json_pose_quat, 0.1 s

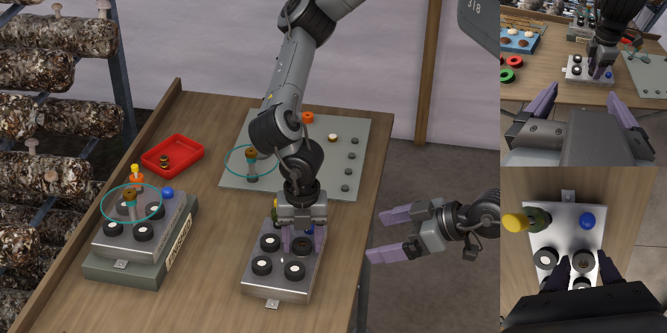R 376 -125 59, 0 0 -100, -93 36 0, 51. L 277 11 162, 66 -56 -50, -64 -77 0, 94. Base. Camera 798 893 1111, -24 -75 -61, -94 33 -5
{"right": {"position": [0.376, -0.125, 0.059], "rotation": [0.001, 0.564, -0.826, 0.001], "gripper": 0.051}, "left": {"position": [0.277, 0.011, 0.162], "rotation": [0.171, 0.814, -0.296, 0.470], "gripper": 0.094}, "base": [0.000, 0.000, 0.000]}

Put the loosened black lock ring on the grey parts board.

{"right": {"rotation": [0.001, 0.568, -0.823, 0.001], "gripper": 0.011}}
